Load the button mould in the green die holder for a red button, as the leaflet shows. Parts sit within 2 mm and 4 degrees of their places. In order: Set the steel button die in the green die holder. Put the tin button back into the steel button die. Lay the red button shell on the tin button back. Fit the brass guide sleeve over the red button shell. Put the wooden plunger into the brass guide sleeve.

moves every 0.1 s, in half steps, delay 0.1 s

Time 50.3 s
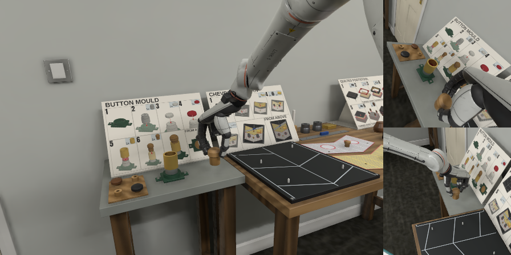C515 R514569432500600500426500568040t522534676i533595678m508594678r486558583l470558575e555470318

R414442494r499502498
R414444494
R413450492
R414458494r500502498
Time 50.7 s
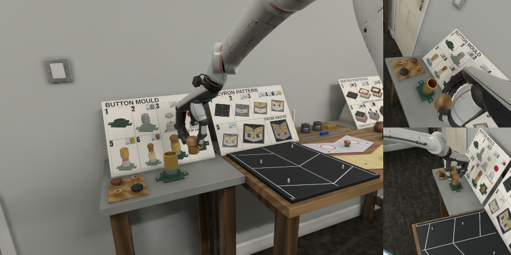C515 R493556431501600500426501568040t522534676i533595678m508594678r486560580l469559573e548469315

R421472495
R433488496
R455506496
R476514497
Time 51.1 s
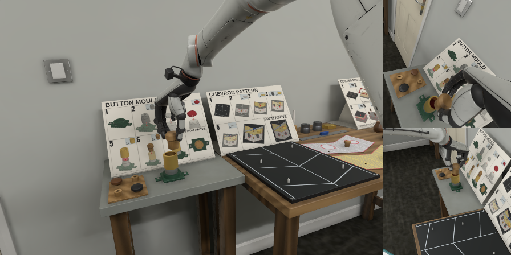C515 R479553430501600499426501568040t522534676i533595678m508594678r486561579l469559572e544471317

R490514498
R497508499
R502502499
hold
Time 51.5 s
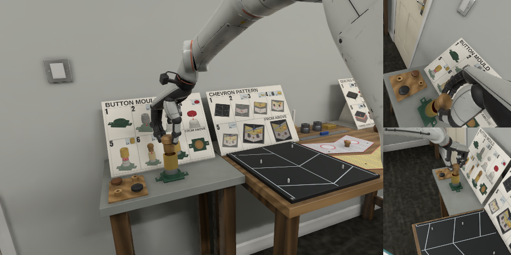C515 R476556430500600500426501568040t522534676i533595678m508594678r486561579l469559572e542471318

hold
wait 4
R503498496
R504500494
R503500492
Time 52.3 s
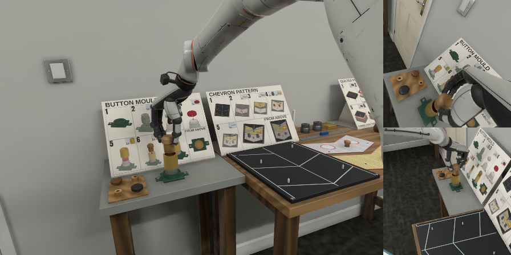C515 R477556430500600500426500568040t522534676i533595678m508594678r486561579l469559572e543471318

Rt500518496i499489497
R503502496
R501508497
R501512497
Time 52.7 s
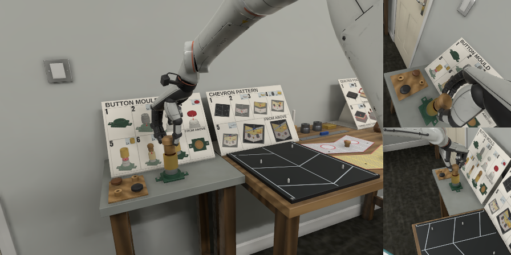C515 R477557429500600500426500568040t521534676i534595678m508594678r486561579l469559572e543471317

R501514497
R502518499
R502518499
R502514499
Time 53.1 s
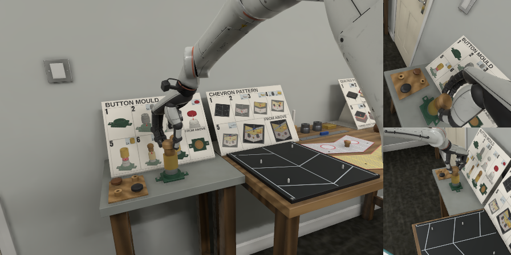C515 R477561429500600500426500568040t521534676i534595678m508594678r486561579l469559572e543471318

R501504497
R501500497
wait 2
R502498499t500509499i499495499m500496499
Rt501500500i500499500m500499500
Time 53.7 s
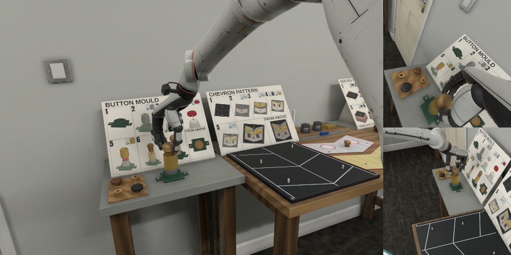C515 R477563429500600500426500568040t521534676i534595678m508594678r486561579l469559572e542471318

Rt500499500i500501500m500501500
R502496499t500499500i500502500m500502500
R502492499t500499500i500502500m500503500
R501484497t500498500i500503500m500503500
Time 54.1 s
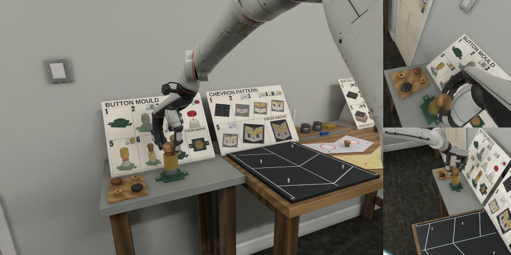C515 R477562429500600500426500568044t521531677i534596678m508596678r486561579l469559572e542471318

R504460494t500493500i500510500m500510500r500498505l500498504
R508438485t500488500i500514500m500514500
R520422465t500484500i500517500m500517500r500497509l501498508
R532422443t500485500i500515500m500515500r500499506
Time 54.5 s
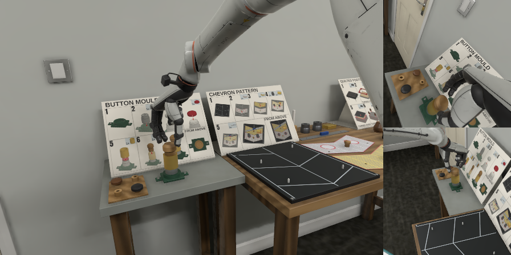C515 R478555428500600500426500568062t521524677i534607678m508607678r486559583l469557575e544470315

R540432428t500492500r500500505l500500504
R542448423r500500503l500500502
R537464432r500500503l500500502
R529478447l501500502
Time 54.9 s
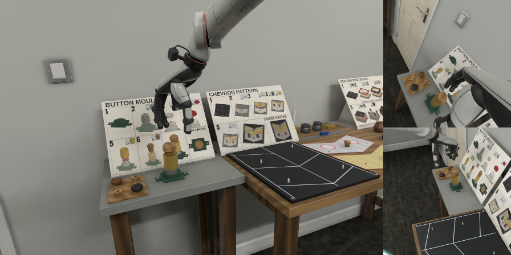C515 R486539412499600501427499568090t521511677i534622678m509621678r486558591l469556582e552461295

R518490469r500499502
R508496485l501499501
R504500494
Rl500499501
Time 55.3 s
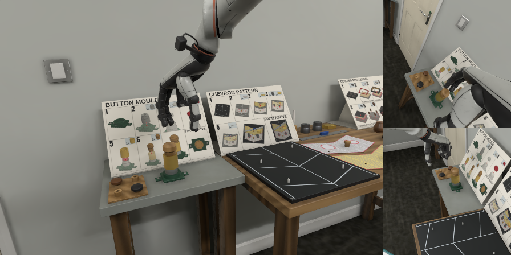C515 R489537406500600501426499568090t521511677i534622678m509621678r486557593l470556584e554460291

hold
hold
hold
hold
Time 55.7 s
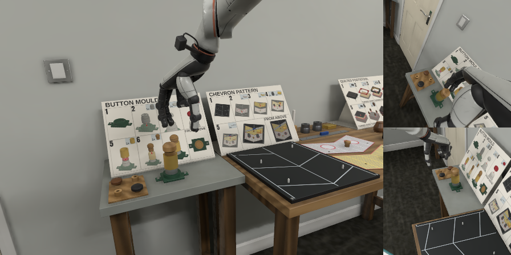C515 R490537406500600500426500568090t521511677i534622678m509621678r486557594l469555585e553460292

hold
hold
hold
hold
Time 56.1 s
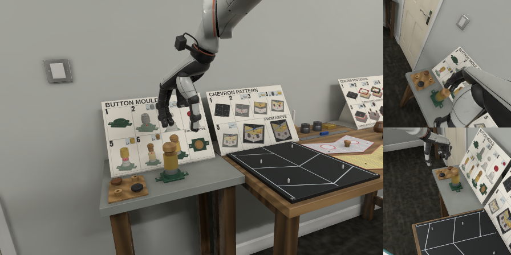C515 R490537406500600500426500568090t521511677i534622678m509621678r486557594l469555585e553460292

hold
hold
hold
hold
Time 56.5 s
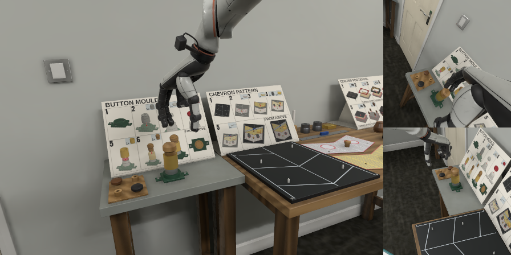C515 R490537406500600500426500568090t521511677i534622678m509621678r486557594l469555585e553460292

done
